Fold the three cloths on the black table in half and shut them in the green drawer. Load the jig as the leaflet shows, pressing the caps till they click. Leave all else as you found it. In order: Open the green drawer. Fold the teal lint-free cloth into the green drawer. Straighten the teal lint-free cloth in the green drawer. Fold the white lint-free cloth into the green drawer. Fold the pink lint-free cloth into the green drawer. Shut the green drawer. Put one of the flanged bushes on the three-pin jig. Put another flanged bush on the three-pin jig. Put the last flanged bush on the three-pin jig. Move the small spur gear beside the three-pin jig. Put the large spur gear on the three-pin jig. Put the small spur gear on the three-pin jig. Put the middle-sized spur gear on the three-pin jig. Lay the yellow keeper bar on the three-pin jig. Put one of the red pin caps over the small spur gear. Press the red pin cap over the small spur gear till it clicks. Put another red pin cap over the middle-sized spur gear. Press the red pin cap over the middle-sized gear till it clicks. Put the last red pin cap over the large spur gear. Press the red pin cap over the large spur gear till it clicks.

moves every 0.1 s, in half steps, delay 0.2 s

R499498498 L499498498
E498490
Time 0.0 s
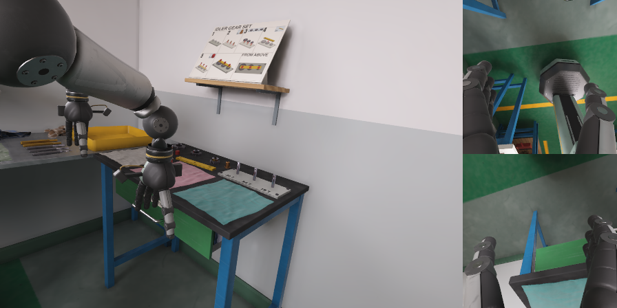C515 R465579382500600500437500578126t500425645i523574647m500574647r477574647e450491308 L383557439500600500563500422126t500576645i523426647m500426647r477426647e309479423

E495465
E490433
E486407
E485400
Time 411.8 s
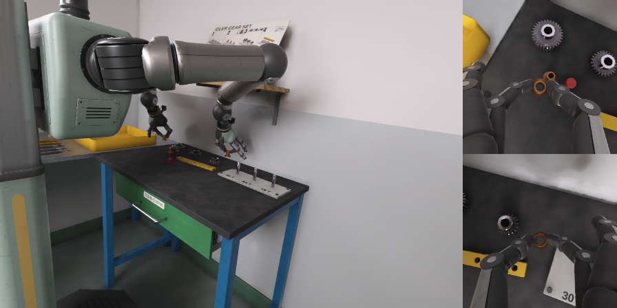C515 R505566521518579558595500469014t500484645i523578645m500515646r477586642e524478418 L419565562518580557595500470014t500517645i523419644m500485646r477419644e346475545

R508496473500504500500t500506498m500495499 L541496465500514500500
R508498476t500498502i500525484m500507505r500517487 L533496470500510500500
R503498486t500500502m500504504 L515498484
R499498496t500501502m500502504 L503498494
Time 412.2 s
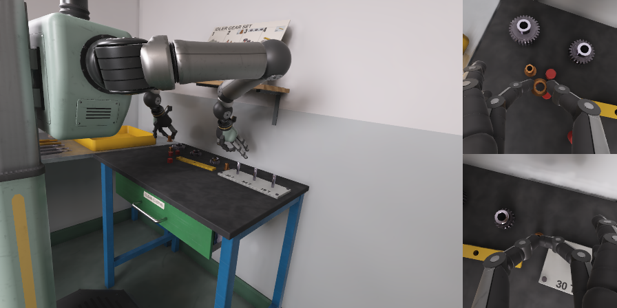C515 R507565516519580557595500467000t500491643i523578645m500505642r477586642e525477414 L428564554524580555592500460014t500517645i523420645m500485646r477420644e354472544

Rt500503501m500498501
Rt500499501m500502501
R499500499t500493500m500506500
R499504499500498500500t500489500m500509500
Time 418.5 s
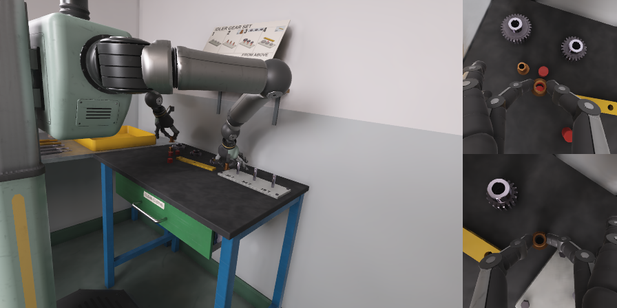C515 R506584519502580561600495504014t500483644i523591638m500514646r477590639e527488413 L430564553525580555591500458014t500517645i523420645m500485646r477420645e357472544

Ri500493504r500494503
Ri500496502
R500496497i500497501r500496502
R500494497i500497501r500496502
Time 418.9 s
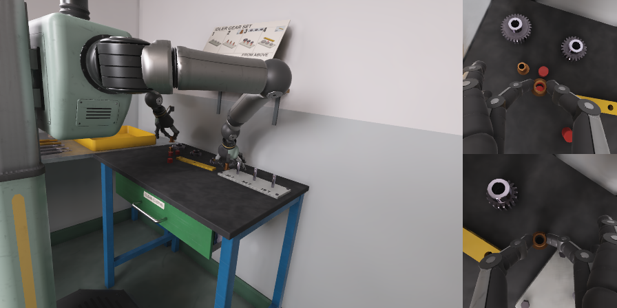C515 R506584519502580561600495504014t500483644i523583643m500514646r477583643e527488413 L430564553525580555591500458014t500517645i523420645m500485646r477420645e357472544

R499490499
R499482499i500497501r500497501
R499478499
R499474499
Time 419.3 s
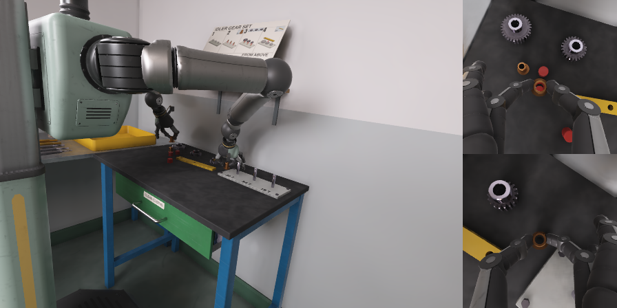C515 R506583519502580561600495504014t500483644i523580644m500514646r477579645e527488413 L430564553525580555591500458014t500517645i523420645m500485646r477420645e357472544

R499474499500502500500
R499472499
R499472499500502500500
R499474496500502500500
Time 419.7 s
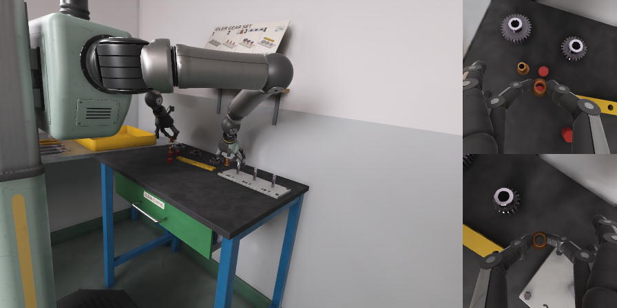C515 R506577519502580560600495503014t500483644i523578645m500514646r477578645e527485412 L430564553525580555591500458014t500517645i523420645m500485646r477420645e357472544

R500474494500504500500
R499474493500504500500e497478500
R498476489500504500500e499482496
R496476487500504500500
